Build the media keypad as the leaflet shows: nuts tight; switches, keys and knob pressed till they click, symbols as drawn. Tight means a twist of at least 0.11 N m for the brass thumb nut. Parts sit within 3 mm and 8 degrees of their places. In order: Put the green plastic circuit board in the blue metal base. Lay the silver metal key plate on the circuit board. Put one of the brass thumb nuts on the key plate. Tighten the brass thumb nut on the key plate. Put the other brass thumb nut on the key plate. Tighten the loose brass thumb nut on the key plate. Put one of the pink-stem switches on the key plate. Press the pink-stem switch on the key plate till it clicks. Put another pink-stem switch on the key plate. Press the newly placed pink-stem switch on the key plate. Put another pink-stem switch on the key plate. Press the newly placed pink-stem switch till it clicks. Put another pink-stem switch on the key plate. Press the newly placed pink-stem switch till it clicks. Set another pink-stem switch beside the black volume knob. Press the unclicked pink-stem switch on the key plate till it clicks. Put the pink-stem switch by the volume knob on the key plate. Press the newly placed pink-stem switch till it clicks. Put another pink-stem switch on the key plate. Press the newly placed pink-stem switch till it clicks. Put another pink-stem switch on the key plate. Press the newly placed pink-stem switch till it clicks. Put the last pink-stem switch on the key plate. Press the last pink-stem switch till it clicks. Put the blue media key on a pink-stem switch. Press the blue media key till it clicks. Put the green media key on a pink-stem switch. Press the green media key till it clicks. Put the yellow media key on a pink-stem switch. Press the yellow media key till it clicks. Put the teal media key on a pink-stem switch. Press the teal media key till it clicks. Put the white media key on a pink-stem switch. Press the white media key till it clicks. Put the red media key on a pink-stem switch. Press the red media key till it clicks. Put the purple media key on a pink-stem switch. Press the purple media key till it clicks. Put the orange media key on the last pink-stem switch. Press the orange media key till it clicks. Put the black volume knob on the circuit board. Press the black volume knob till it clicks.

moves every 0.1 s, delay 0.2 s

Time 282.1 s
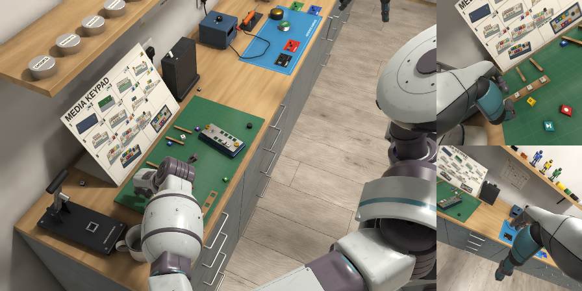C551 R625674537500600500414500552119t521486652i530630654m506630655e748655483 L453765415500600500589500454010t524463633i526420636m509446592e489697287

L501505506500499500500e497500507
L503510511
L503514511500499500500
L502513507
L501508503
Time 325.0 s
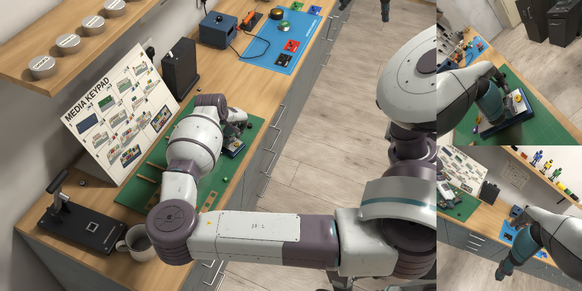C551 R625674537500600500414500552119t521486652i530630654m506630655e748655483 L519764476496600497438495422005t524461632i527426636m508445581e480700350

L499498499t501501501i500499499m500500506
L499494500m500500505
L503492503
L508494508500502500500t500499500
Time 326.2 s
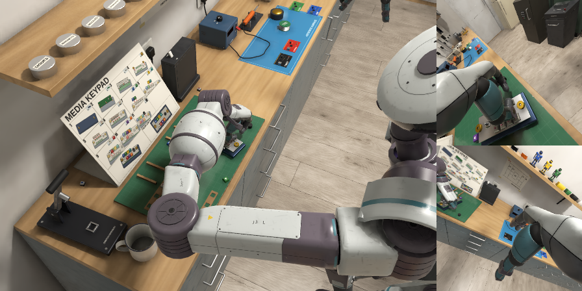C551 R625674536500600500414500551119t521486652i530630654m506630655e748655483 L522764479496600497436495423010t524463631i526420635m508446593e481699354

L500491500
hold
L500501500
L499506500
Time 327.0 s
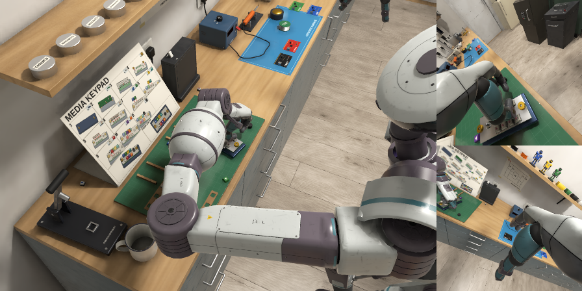C551 R625674537500600500414500552119t521486652i530630654m506630655e748655483 L522763479496600496436495423010t524463633i526420635m508446593e481699354

L501515501
L501514501
hold
hold
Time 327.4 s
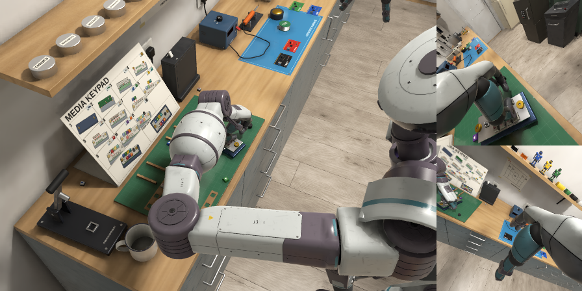C551 R625674536500600500414500551119t521486652i530630654m506630655e748654483 L522764479495600496436494423009t524462630i526420635m508446593e481699354

Lt501502505
Lt501502506
hold
L501510501t501502507
L501504501
L501496501t501503507
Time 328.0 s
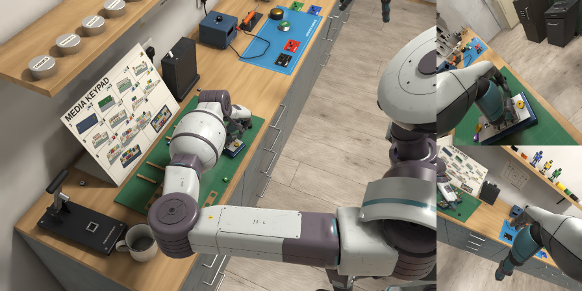C551 R625674536500600500414500552119t521486652i530630654m506630655e748654483 L522764479495600496436494423009t524462630i526420635m508446593e481699354

L501488501t500503506
L494483496500499499500
L484483488500498499500t500499498e496489484
L473490480501497500500t500498496e496493475
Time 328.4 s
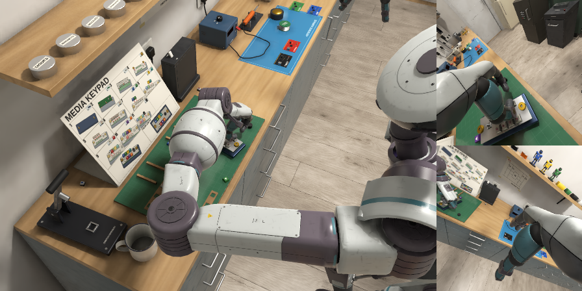C551 R625674537500600500414500552119t521486652i530630654m506630655e748655483 L522761479496600496436494423012t525465637i526420635m508446593e480698354

L463496474501496500500t500498495e496497467
L457499470500496500500e497499463
L456501469499496499500e499501464
L456500470499495500500e500500466
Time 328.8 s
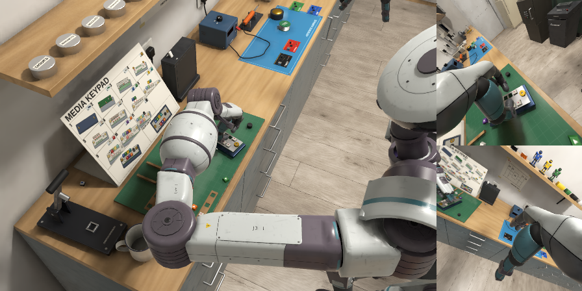C551 R625674537500600500414500552119t521486652i530630654m506630655e748655483 L512756472496600497439495421010t525463634i526420635m508446593e479695344

L456501469500495500500e501500467
L457501469500496500500e501499469
L456500469499496500500e502498472
L456501470499495500500e503499474
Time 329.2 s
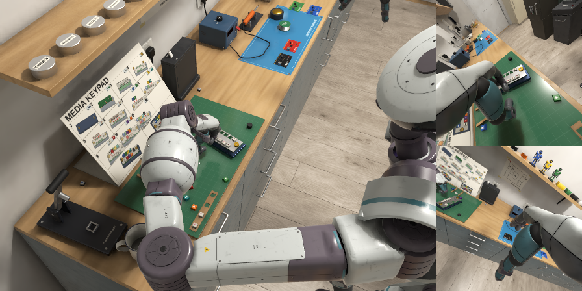C551 R625674537500600500414500551119t521486652i530630654m506630655e748655483 L493756458497600496445495417010t525463633i526420635m508446593e479695328

L456500470500495500500e503499475
L456501469500495500500e503500477
L456500469499495501500e503499480
L461505473499496500500e503501486
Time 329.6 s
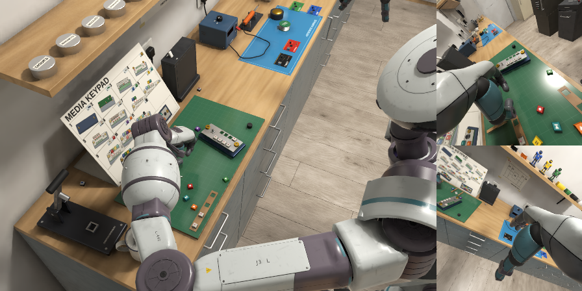C551 R625674537500600500414500552119t521486652i530630654m506630655e748655483 L473756445498600496451496413010t525463633i526420635m508446593e480695316

L470517479499497500500e503506490
L481522487e503509494
L492521494500499501500e502508497
L498514499
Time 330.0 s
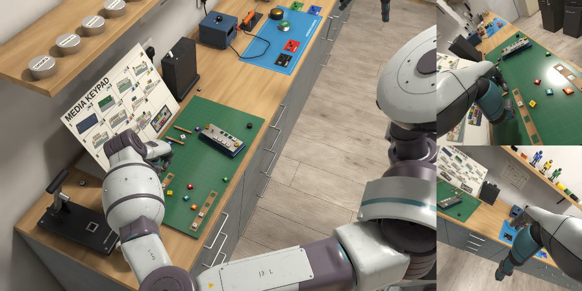C551 R625674537500600500414500552119t521486652i530630654m506630655e748655483 L457759433498600496456495410010t525463633i526420635m508446593e481696309

hold
hold
hold
hold
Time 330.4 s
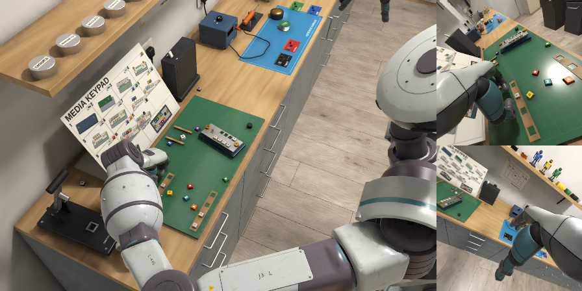C551 R625674537500600500414500552119t521486652i530630654m506630655e748655483 L455765432498600496457495410010t525463633i526420635m508446593e482699309

hold
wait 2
L506505498
L510510495
L509514495
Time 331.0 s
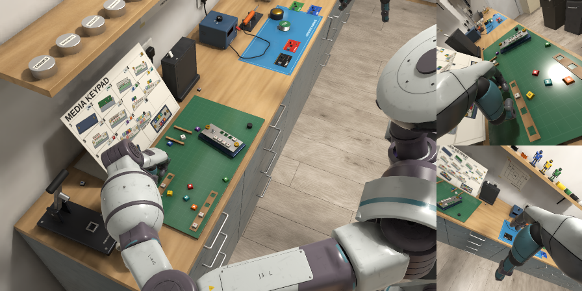C551 R625674537500600500414500552119t521486652i530630654m506630655e748655483 L455765432497600496457495410010t525463633i526420635m508446593e482699309

L506513497
L503508499
hold
L500500501
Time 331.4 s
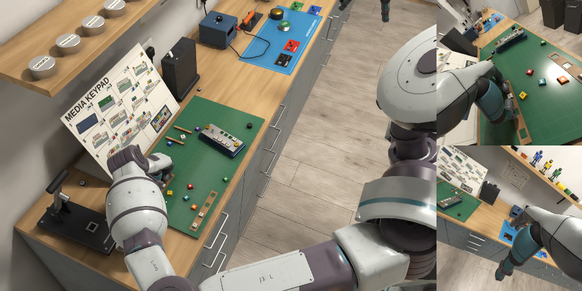C551 R625674537500600500414500552119t521486652i530630654m506630655e748655483 L458770430497600496457495410010t525463633i526420635m508446593e483701306

hold
hold
hold
Lt500498500i500503500
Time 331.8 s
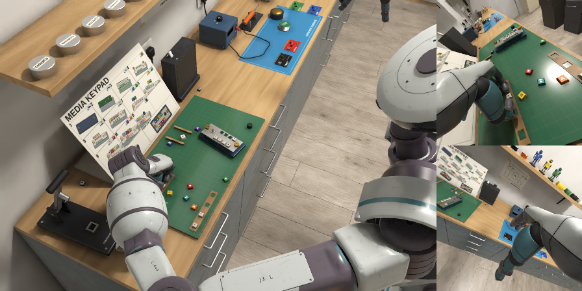C551 R625674537500600500414500552119t521486652i530630654m506630655e748655483 L458771430497600496457495410010t525463633i526420635m508446593e483701306

Lt499497500i500505500
hold
Lt500497500i501505500
Lt500497500i500505500
Li500505500
Lt500497500i500505500
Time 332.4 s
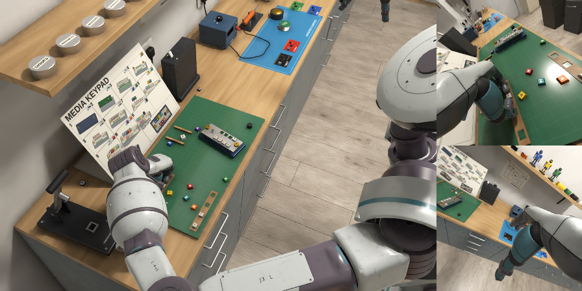C551 R625674537500600500414500552119t521486652i530630654m506630655e748655483 L458771430497600496457495410005t524460633i527425635m508446593e483701306

Lt500496500i500500499
Lt500500499i500502499
Lt501498498i501503498m500500497
L500498500i501504498m500501496
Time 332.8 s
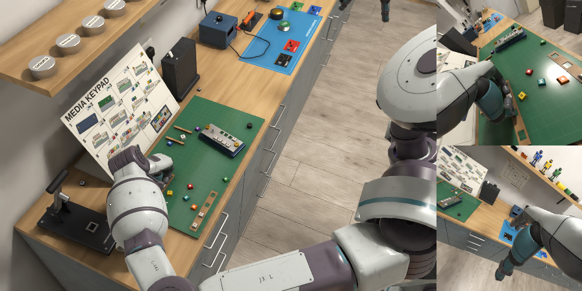C551 R625674537500600500414500552119t521486652i530630654m506630655e748655483 L458771430497600496457495410001t524458634i527428636m508446593e483701306

L500493500t501497499i501505498
L500484500m500500496
L500475500t500497499m500500496e498487499
L505471504500501500500m500500496e497484501
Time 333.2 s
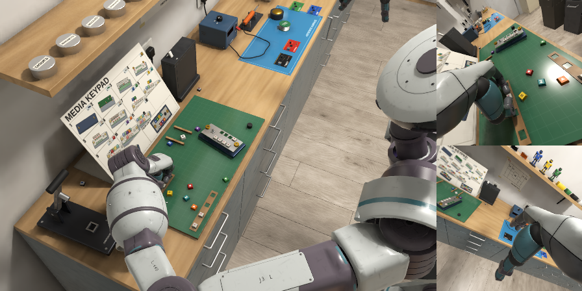C551 R624674537500600500414500552119t521486652i530630654m506630655e748655483 L458770430497600496457495410001t524458633i527428635m509446589e483701306

L513472511500502500500m500500496
L523480520500503500500
L533490529500504500500m500499497
L539498534499504499500e495498526
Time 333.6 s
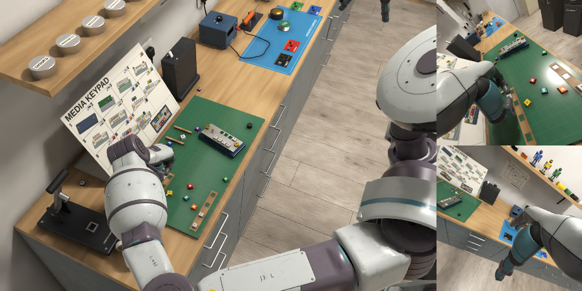C551 R625674537500600500414500552119t521486652i530630654m506630655e748655483 L461758432497600496456495410001t524459633i527429635m509446584e482695306

L541500536500505499500e495497529
L541499536500505500500
L542501535500505500500
L541500535501505500500e497501533
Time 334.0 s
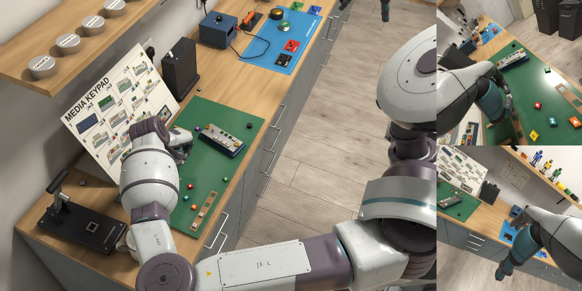C551 R625674537500600500414500552119t521486652i530630654m506630655e748654483 L476756446497600496450495414001t524459633i527429635m509445582e480694317

L541500535501505500500e498500534
L541499535500505500500e500502536
L541499535500505500500e501501538
L540502534501505499500e502501538
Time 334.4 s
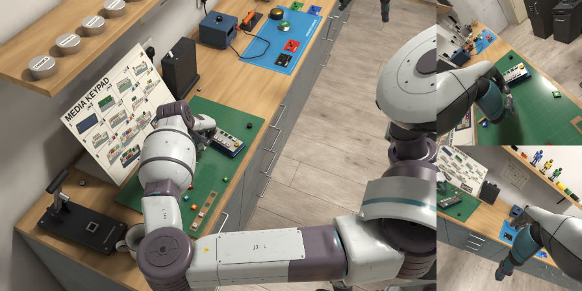C551 R625674537500600500414500552119t521486652i530630654m506630655e748655484 L495756461496600496444494418001t524459633i527429635m509445581e478695332

L538505532501504499500
L529507524501503500500
L515512513
L505512504500501500500
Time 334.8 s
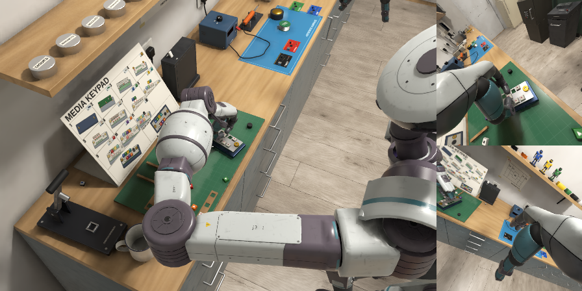C551 R625674537500600500414500552119t521486652i530630654m506630655e748655484 L512757476497600496438495422001t524459633i527429635m509445581e479695349

hold
L500501499501500500500
hold
L500500500
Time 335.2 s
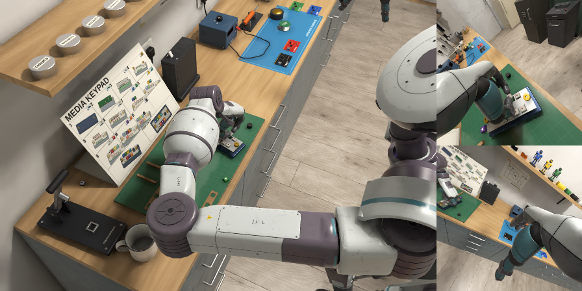C551 R624674537500600500414500552119t521486652i530630654m506630655e748655483 L516761479496600496436494423001t524459633i527429635m509445581e480698353

hold
hold
hold
L499504500500498500500
L499508500500496500500
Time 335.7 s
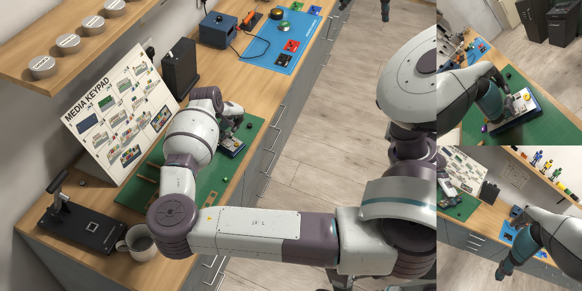C551 R625674537500600500414500552119t521486652i530630654m506630655e748655483 L516761479496600497437495423001t524459633i527429635m509445581e480698352

L500509500
L500506500
L500503500
L500501500
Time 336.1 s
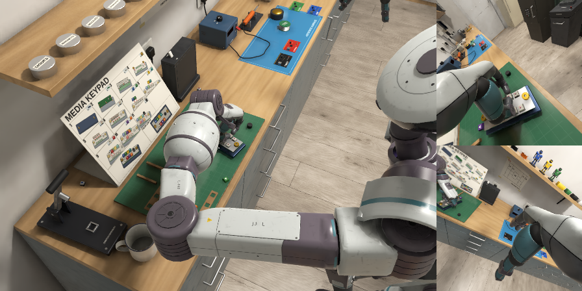C551 R625674537500600500414500552119t521486652i530630654m506630655e748655483 L516764479497600496439495421001t524459633i527429635m509445581e480699352

hold
hold
Lt500498499i500501499
Lt501500500i500501500
Lt500501500i500499500
